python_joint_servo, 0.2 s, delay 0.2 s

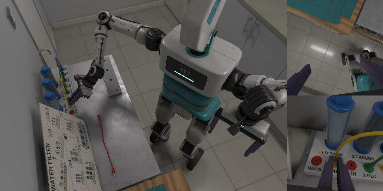R joints 94 87 -119 120 27 -59 90, 478 -496 916, 61 -37 -70, -52 -86 0, 10. L joints -7 130 39 109 137 -100 39, 324 297 1228, 0 0 -100, 0 -100 0, 128. Torso joints 394. Base. Camera 770 267 1962, -46 -36 -81, -63 78 0
right.servo_j([1.643, 1.515, -2.079, 2.103, 0.472, -1.030, 1.579])
right.gripper.move(0.010)
left.servo_j([-0.117, 2.263, 0.678, 1.894, 2.396, -1.739, 0.686])
left.gripper.move(0.128)
torso.move(0.394)
base.move(0.000, 0.000, 0.000)

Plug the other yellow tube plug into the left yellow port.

right.servo_j([1.617, 1.492, -2.089, 2.066, 0.484, -0.996, 1.581])
right.gripper.move(0.000)
left.servo_j([-0.125, 2.272, 0.681, 1.888, 2.398, -1.736, 0.684])
